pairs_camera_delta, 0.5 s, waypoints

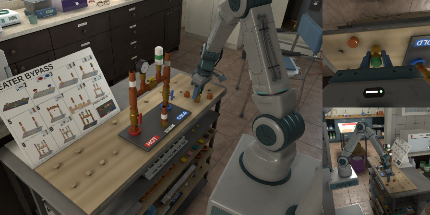R 164 -58 1220, -16 74 65, -60 45 -66, 32. Base. Camera 696, 2 -82 -58

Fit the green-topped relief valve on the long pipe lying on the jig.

position x=-22 y=-28 z=-55 grip=-32 | base forward=+0 left=+0 turn_left=+0.0
